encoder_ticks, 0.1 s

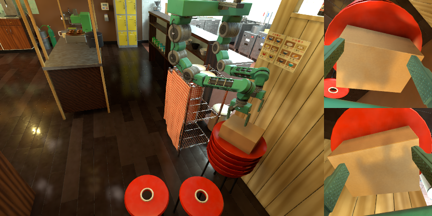R joints -15 2 44 59 142 123 47, 523 -79 945, 8 10 -99, -96 -27 -10, 104. L joints -11 -17 51 75 136 126 72, 461 140 945, 12 -4 -99, 96 27 10, 104. Torso joints 389. Base. Camera 966 -918 1605, -69 42 -60, 48 88 6
1879,2068,2552,2718,3659,3448,2585,104,1921,1850,2625,2903,3600,3487,2869,104,389,0,0,2048

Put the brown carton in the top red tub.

1880,2064,2553,2721,3659,3448,2584,104,1919,1849,2624,2903,3599,3487,2871,104,389,0,0,2048
